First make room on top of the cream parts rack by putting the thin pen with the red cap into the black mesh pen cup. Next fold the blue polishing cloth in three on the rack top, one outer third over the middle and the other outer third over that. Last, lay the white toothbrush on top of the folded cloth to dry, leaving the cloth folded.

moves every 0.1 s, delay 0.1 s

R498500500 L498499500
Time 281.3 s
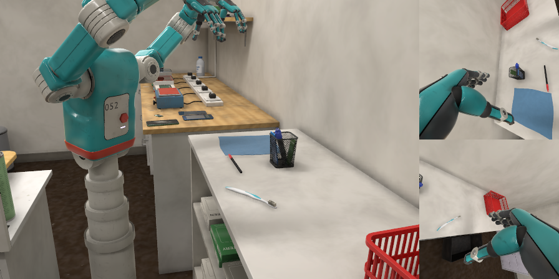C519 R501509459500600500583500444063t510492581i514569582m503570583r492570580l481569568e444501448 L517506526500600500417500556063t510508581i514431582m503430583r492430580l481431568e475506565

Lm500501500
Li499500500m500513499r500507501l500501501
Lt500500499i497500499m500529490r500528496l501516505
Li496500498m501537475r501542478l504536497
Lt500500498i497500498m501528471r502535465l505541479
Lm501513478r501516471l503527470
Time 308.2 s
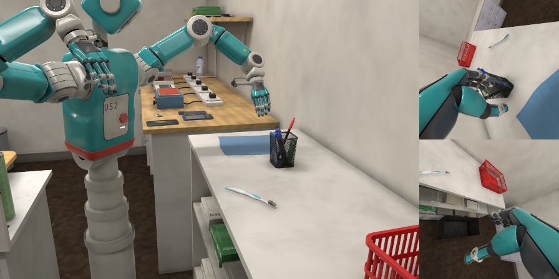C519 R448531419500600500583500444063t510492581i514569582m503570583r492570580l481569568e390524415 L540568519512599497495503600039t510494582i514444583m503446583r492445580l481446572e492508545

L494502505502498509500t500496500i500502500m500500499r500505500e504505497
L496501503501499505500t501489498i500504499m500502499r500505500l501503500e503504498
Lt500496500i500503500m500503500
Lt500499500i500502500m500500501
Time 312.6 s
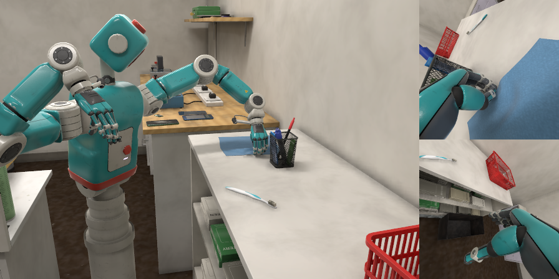C519 R448555419500600500583500444063t510492581i514569582m503570583r492570580l481569568e398555410 L539602518500600500490500599000t511466577i514463581m503464581r492464580l482463572e496539548

L498487508492500499500i499508497m500502499r500502500l500502500
L497485511489500499500t501492496i499509497m500502499
L497486513485500498500t499506505i499501502m500502502r500505500l500505500
L497487515483500498500t500505505i500502501r500505500
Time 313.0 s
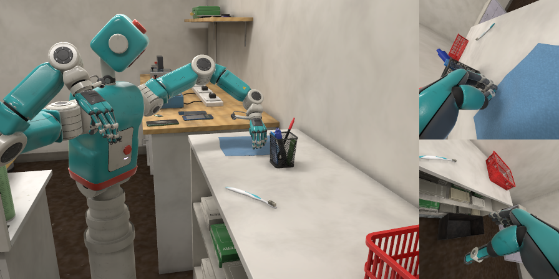C519 R448555419500600500583500444063t510492581i514569582m503570583r492570580l481569568e398555410 L538597522501599486490514599000t510466578i514463582m503465581r492466580l482465572e494540554

L497489515484500499500t500504504i499504500m500503501r500501500l500501500
L497494510491500499500t500498499i499506498m500502499
Lt500495498i499506498m500502499
L498499500500500500500
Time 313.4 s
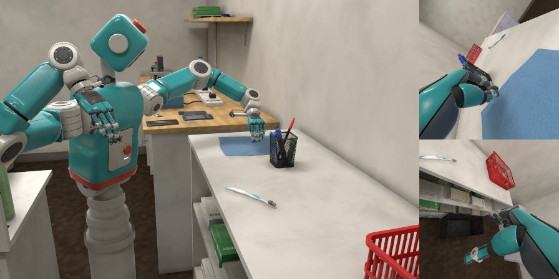C519 R448555419500600500583500444063t510492581i514569582m503570583r492570580l481569568e398555410 L538594526503595469490531594000t510470582i514465583m503467583r492468581l482467572e490545561

hold
hold
L498500496504500500500t501496499i500504499
L499502492508500501500t501500500i500501500m500498500r500497500l500497500
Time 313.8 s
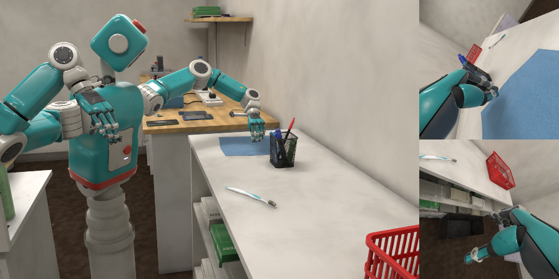C519 R448555419500600500583500444063t510492581i514569582m503570583r492570580l481569568e398555410 L538594526503595469490531595000t509470582i514465583m502467583r492468581l481467572e490545561

L499504487512500501500t500507500i500496500m500493500r500493500l500492500
L499505485515500501500t500507500m500494500r500493500l500494500
L499505485516500501500t500511500i500492499m500491500r500490500l500492500
L499506486514500501500t500506500i500496500m500496500r500496500l500496500
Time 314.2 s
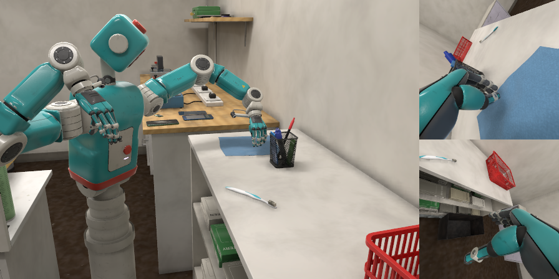C519 R448555419500600500583500444063t510492581i514569582m503570583r492570580l481569568e398555410 L538596521501599488490512599004t510476582i514462583m502461583r492461581l481460572e493540555

L499509490509500501500t500506500i500494500m500495500r500495500l500494500
L499510495505500501500
L499510499
L499509501
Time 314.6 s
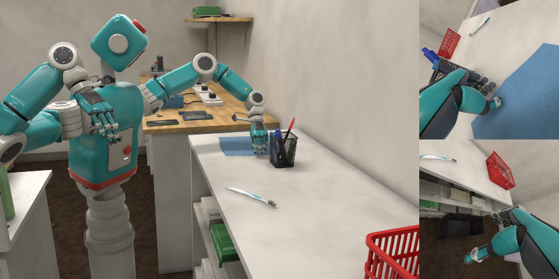C519 R448555419500600500583500444063t510492581i514569582m503570583r492570580l481569568e398555410 L538600518500600500490500599017t510482582i514455583m502455583r492455581l481454572e496538548

L499505501
hold
Lt500495500i500506500m500505500r500506500l500505500
hold
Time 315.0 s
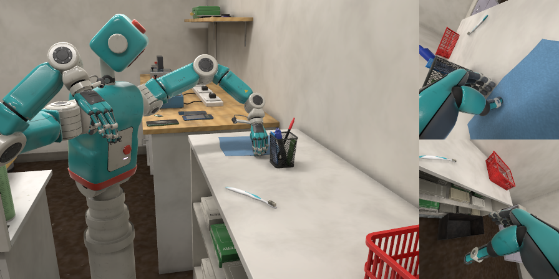C519 R448555419500600500583500444063t510492581i514569582m503570583r492570580l481569568e398555410 L539601518500600500490500599018t510483582i514455583m502455583r492455581l481454572e496539548

Li500506500m500505500r500506500l501506500
Lt500495500i500508499m500505500r500506500l501506500
Lt500496500i500508499m500505500r500506500l500506500
Lt500496500i500509499m500506500r500506500l500505500
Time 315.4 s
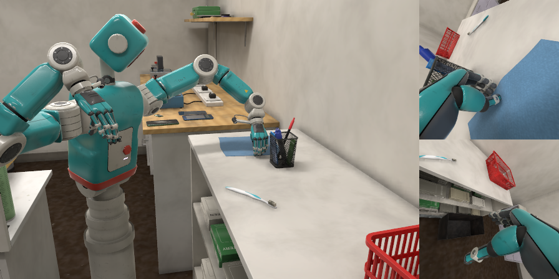C519 R448555419500600500583500444063t510492581i514569582m503570583r492570580l481569568e398555410 L539601517500600500490500599007t510477582i514458584m502462583r491463581l482461572e496539548

Lt500495500i500509499m500506500r500506499l500506500
Lt500495500i500509498m500506500r500506499l501505500
Lt500494500i500509497m500506499l501505500
Lt500493499
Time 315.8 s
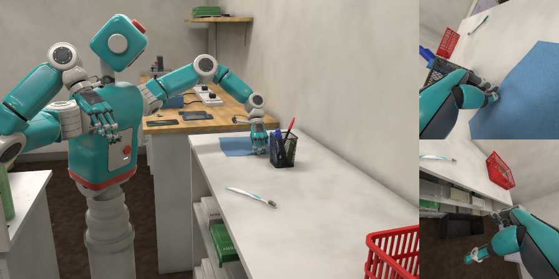C519 R448555419500600500583500444063t510492581i514569582m503570583r492570580l481569568e398555410 L539601517500600500490500599000t509475583i514466583m502467584r491471580l482468573e496539548

Lt501491497i499505498m501504498
L499503502t502480493i498510496m502508497
Lt504472487i497514493m502510495
Li497515493
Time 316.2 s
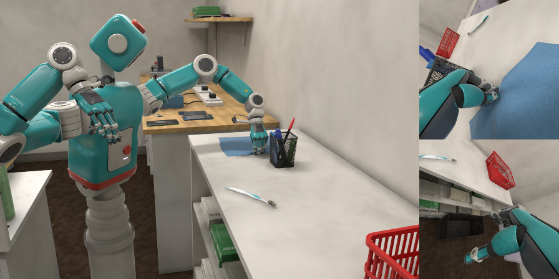C519 R448555419500600500583500444063t510492581i514569582m503570583r492570580l481569568e398555410 L539601517500600500490500599000t509474583i515468583m502468584r491472580l482470572e496539548

Lt504472487
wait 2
L499499503498500500500
L498495505496500499500
L498492506494500499500
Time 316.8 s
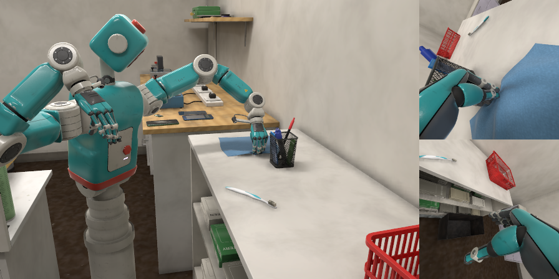C519 R448555419500600500583500444063t510492581i514569582m503570583r492570580l481569568e398555410 L539601518500600498490502599000t509473583i515469582m502469584r491472580l482470572e496539548

L498490505495500499500
L498492503497500500500
hold
hold
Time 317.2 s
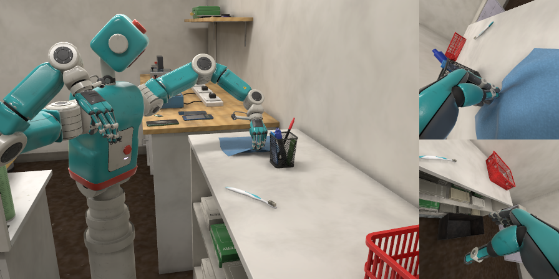C519 R448555419500600500583500444063t510492581i514569582m503570583r492570580l481569568e398555410 L538598519501600492490508599000t509472583i515469582m502468584r491472580l482470572e495539552

hold
hold
L498496504496500499500
L497493509491500499500
L497490513486499498500
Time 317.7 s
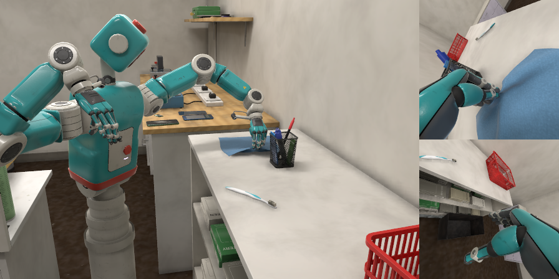C519 R448555419500600500583500444063t510492581i514569582m503570583r492570580l481569568e398555410 L538597520501599488490512599000t509472583i515469582m502468584r491472580l482470572e494539553

L497489516483499498500
L497490518482500498500
L497493519482500498500
L496495520482500498500
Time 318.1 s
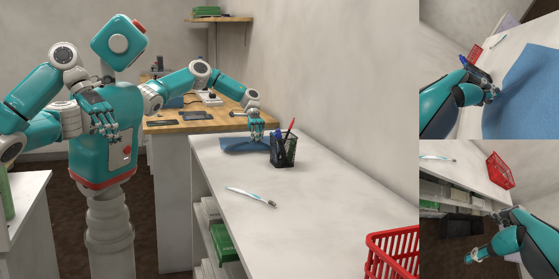C519 R448555419500600500583500444063t510492581i514569582m503570583r492570580l481569568e398555410 L538593526504593465490536593000t509472583i515469582m502468584r491472580l482470572e490545561

L495497521483500498500
L496498517486500498500
L496499513489500499500
L496499507
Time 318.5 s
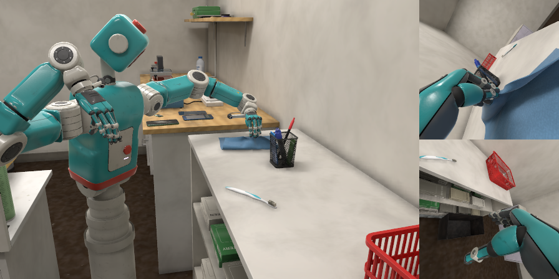C519 R448555419500600500583500444063t510492581i514569582m503570583r492570580l481569568e398555410 L537592534506583444491556582000t509472583i515470582m502468584r491472580l482470572e488554567

hold
hold
hold
hold
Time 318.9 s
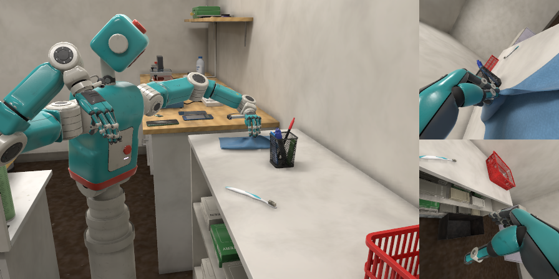C519 R448555419500600500583500444063t510492581i514569582m503570583r492570580l481569568e398555410 L537592535506581442491559581000t509472583i515470582m502468584r491472580l482470572e487556567

hold
hold
L497498499
hold
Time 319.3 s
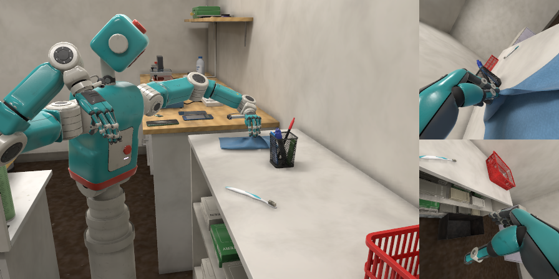C519 R448555419500600500583500444063t510492581i514569582m503570583r492570580l481569568e398555410 L537592535506581442491558581000t509472583i515470582m502468584r491472580l482470572e488556567

hold
L497499500
hold
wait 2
L496501507498500499500
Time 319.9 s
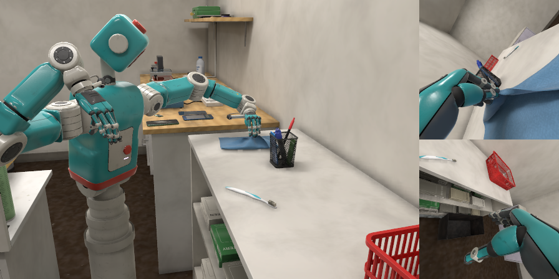C519 R448555419500600500583500444063t510492581i514569582m503570583r492570580l481569568e398555410 L537592535506581442491558581000t509472583i515470582m502468584r491472580l482470572e487556567

L494504513496500499500
Re501500499 L494507516496500500500e501512500
L494507517496500500500
L495508515496500499500
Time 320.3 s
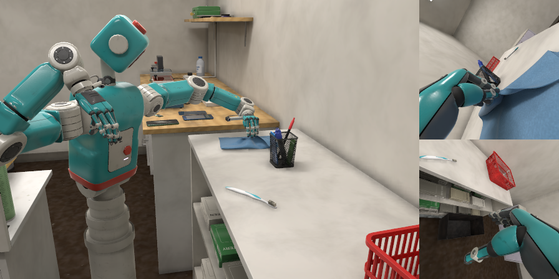C519 R448555419500600500583500444063t510492581i514569582m503570583r492570580l481569568e398555410 L536594540507578438491562578000t509472583i515470582m502468584r491472580l482470572e487559568

L495508513496500499500
L495510511497500500500
L495508511498500499500e512505485
L496504507e510503488
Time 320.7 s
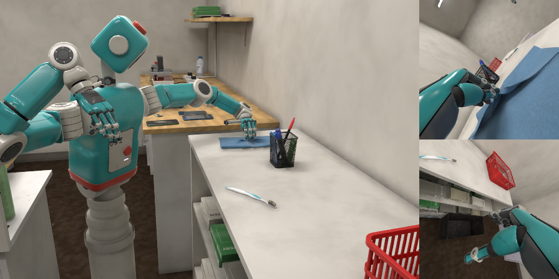C519 R448555419500600500583500444063t510492581i514569582m503570583r492570580l481569568e398555410 L535598546507575434492567574000t509472583i515470582m502468584r491472580l482470572e490562564

hold
hold
hold
hold
L499500497503500501500
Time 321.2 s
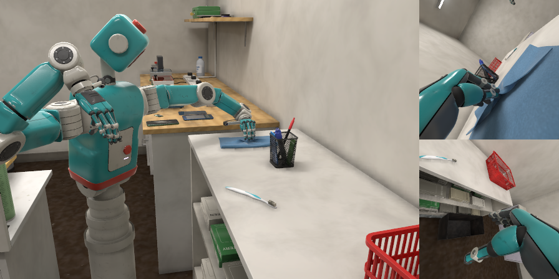C519 R448555419500600500583500444063t510492581i514569582m503570583r492570580l481569568e397554410 L534598547508574434493567574000t509472583i515470582m502468584r491472580l482470572e493563562

L500501495506500502500
L501501494506500501500
L500500495506500501500l499499500
Lt503482492i498507496m501505496r500496501l499497501
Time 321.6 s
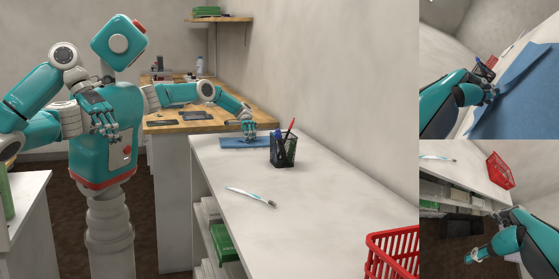C519 R448555419500600500583500444063t510492581i514569582m503570583r492570580l481569568e397554410 L535599545506579439491561579000t509472583i515470582m502468584r491472580l482470572e493560562

Lt502496498i499498500m500496499r500491501l499492500
Lt501507499i499490501m500490499r500488500l500488500
Lt500509499i498488500m501491498r500492500
Lt502511499i499488500m501493498r500493500
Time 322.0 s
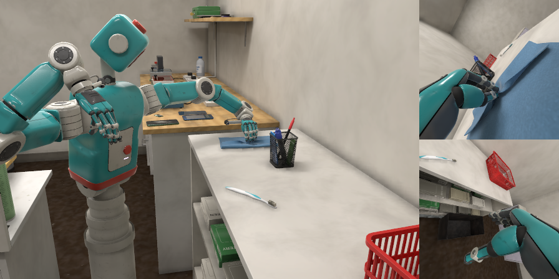C519 R448555419500600500583500444063t510492581i514569582m503570583r492570580l481569568e397554410 L535599545506581441491559580001t509474582i515464583m502462583r491463580l482461573e492559562

Lt501506500i499495500m500497500l500497499
Lt500502500m500500501
Li500501501
L498496504t500499500m500501500
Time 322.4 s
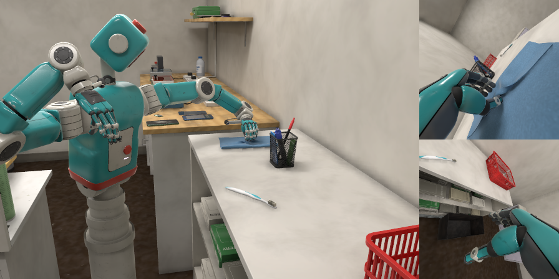C519 R448555419500600500583500444063t510492581i514569582m503570583r492570580l481569568e397554410 L535599545506581441491559580014t510481582i513457583m503458583r491458581l482457572e492559562

L497492508501500500500i500501500
L497488509502500500500
L497485507504500500500t500501501i500500499m500499500r500499500l500499500
L498486503505496502500t500501500i500499500
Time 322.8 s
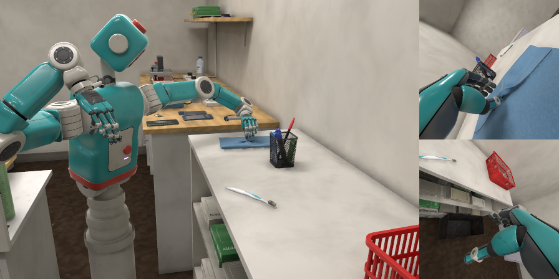C519 R448555419500600500583500444063t510492581i514569582m503570583r492570580l481569568e397554410 L535596548506582443491558581013t510481582i514458583m503458583r491458581l482457572e492558563

L498488501505492505500
L497489500506490506500t500501500i500498500m500498500r500498500l500498500
L497490500506485508500
L497491499506479510500t500502500m500498500l500498500e493464493
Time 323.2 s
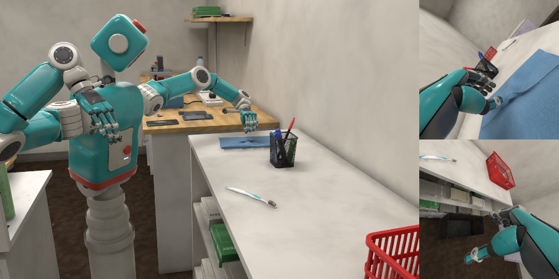C519 R448555419500600500583500444063t510492581i514569582m503570583r492570580l481569568e397554410 L535592549506587450477550584015t510482582i514457583m503457583r491456581l482455572e489550565

Re505503499 L496492500506476512500t500501500i500499500e493464489
L497493501506475513500
L498494501506475514500
L497495501505475515500
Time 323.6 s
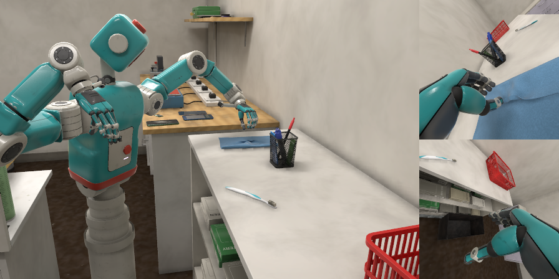C519 R448555419500600500583500444063t510492581i514569582m503570583r492570580l481569568e398555410 L534589549506592460441535573018t510483582i514455582m503455583r491455581l481454572e485535561

L497496501503476515500
L498496501502476514500
L498497502502475514500
L497497502501475513500e493488492
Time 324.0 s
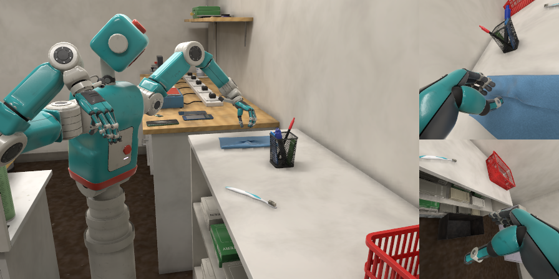C519 R448555419500600500583500444063t510492581i514569582m503570583r492570580l481569568e398555410 L533587550499594465413516547018t510483582i514455582m503455583r491455581l481454572e483526555

L497498503499474511500e487490501
L497498504499473508500e485492505
L496498504499472505500e483493507
L496499504499472503500e484494506
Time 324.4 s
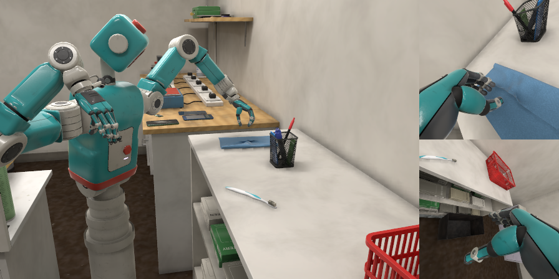C519 R448555419500600500583500444063t510492581i514569582m503570583r492570580l481569568e398555410 L533587551499593464400502510018t510483582i514455582m503455583r491455581l481454572e478522554

L496499504500472502500
L497500504501471501500
L496501504502471501500
L495502504503472502500
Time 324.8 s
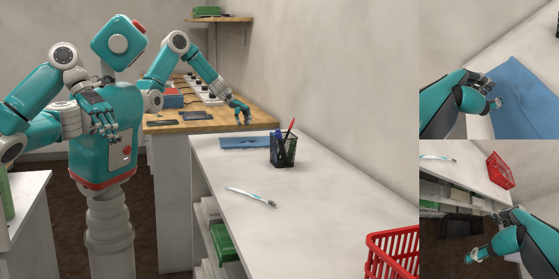C519 R448555419500600500583500444063t510492581i514569582m503570583r492570580l481569568e398555410 L532587553513593467407500463018t510483582i514455582m503455583r491455581l481454572e469520560

L496502505504472502500
L497501505505472502500e501514513
L497502505505472504500e509510505
L496503505505472505500
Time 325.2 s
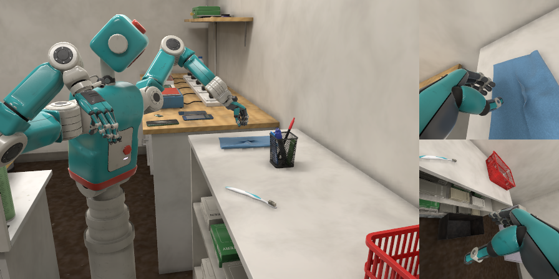C519 R448555419500600500583500444063t510492581i514569582m503570583r492570580l481569568e398555410 L531588555520595477426500433018t510483582i514455582m503455583r491455581l481454572e467525565

L496503506505472506500
L497503506504472507500
L497504506504472508500
L497504507504473509500
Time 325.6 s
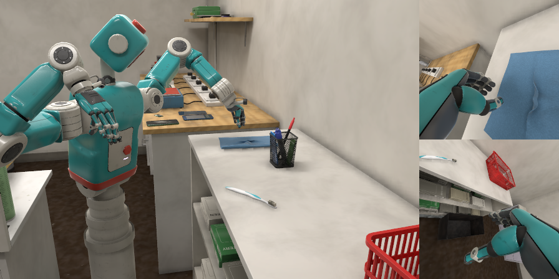C519 R448555419500600500583500444063t510492581i514569582m503570583r492570580l481569568e398555410 L530589557517598491459499409018t510483582i514455582m503455583r491455581l481454572e474526563

L497503508503473509500
L497503508501473509500
L497503507501477508500
L498502505501483507500
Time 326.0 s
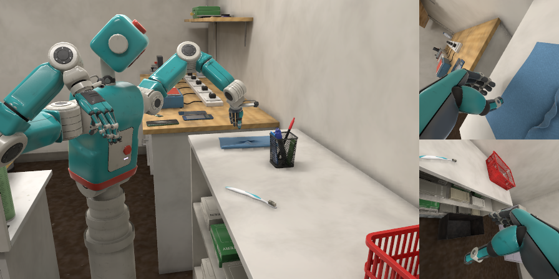C519 R448555419500600500583500444063t510492581i514569582m503570583r492570580l481569568e398555410 L529592561504600500501500400018t510483582i514455582m503455583r491455581l481454572e484530559

L498502503500490504500
L498504502
L498504501500499500500
L499503501
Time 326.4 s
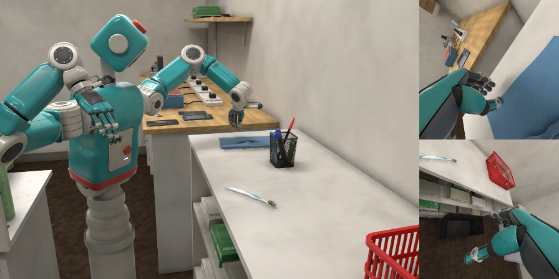C519 R448555419500600500583500444063t510492581i514569582m503570583r492570580l481569568e398555410 L528593561500600500511500401018t510483582i514455582m503455583r491455581l481454572e486532558

hold
hold
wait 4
L500500501
hold
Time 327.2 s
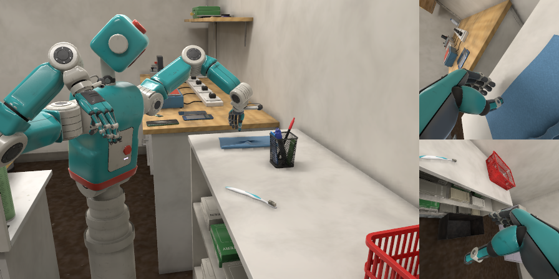C519 R448555419500600500583500444063t510492581i514569582m503570583r492570580l481569568e398555410 L528594562500600500511500401018t510483582i514455582m503455583r491455581l482454572e486532558

hold
L498499500
hold
L498504500
L498511500e507504496
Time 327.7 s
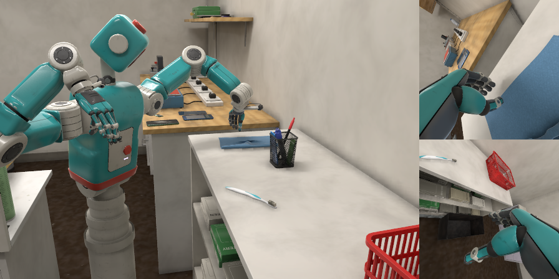C519 R448555419500600500583500444063t510492581i514569582m503570583r492570580l481569568e398555410 L529594562500600500511500401018t510483582i514455582m503455583r491455581l481454572e486533558

L499514500
L499513500
L498511500
L498510500
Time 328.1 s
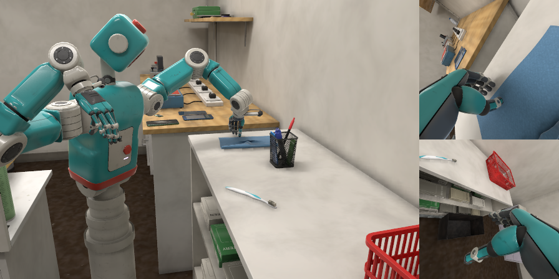C519 R448555419500600500583500444063t510492581i514569582m503570583r492570580l481569568e398555410 L529600561500600500511500401018t510483582i514455582m503455583r491455581l482454572e488535557

L499506500
L499502500
hold
Lt501499500i500501500m500503500r501503500l500502500
Lt500496500i500504500m500505500r501506500l500505500
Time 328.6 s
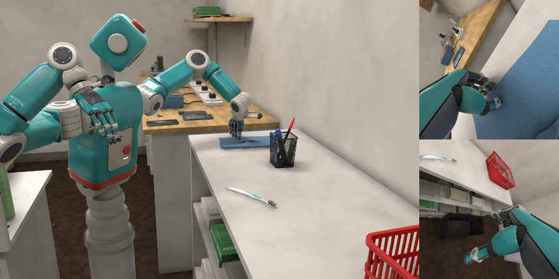C519 R448555419500600500583500444063t510492581i514569582m503570583r492570580l481569568e398555410 L529601561501600500511500401017t509482582i514455582m503455583r491455581l481454572e489536557

Lm500505500r500506500
Li500504500m500505500r500506500l500505500
Lt501496500i500504500m500505500r500506500l500504500
Lt501496500i500504500m500505500r500506500l500504500
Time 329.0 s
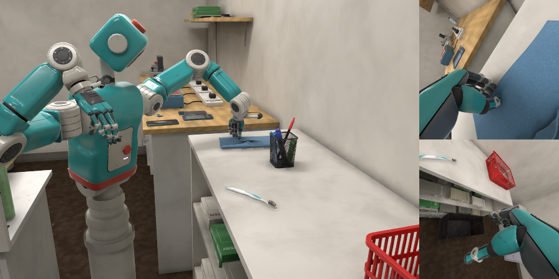C519 R448555419500600500583500444063t510492581i514569582m503570583r492570580l481569568e398555410 L529601561501600500511500401011t509481582i514460583m503461583r492462581l481459572e489536557

Lt501495500i500505500m500505500r500506499l501504500
Lt501495500i500505500m500505500r500506499l501505500
Lt500494500i500505500m500506500r500505500
Lt500493500i500505500m500506500l500504500
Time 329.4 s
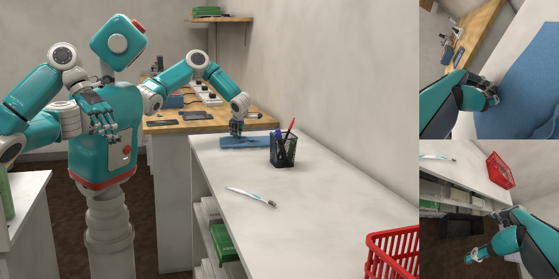C519 R448555419500600500583500444063t510492581i514569582m503570583r492570580l481569568e398555410 L529601561501600500511500401002t509478583i514465583m503467583r492470580l482465572e489536557

Lt500493500i500505499l500504500
Lt501494498i500502499m500502499
Lt502484494i499507497m501505497l501503500
Lt503476489i499511495m501507496
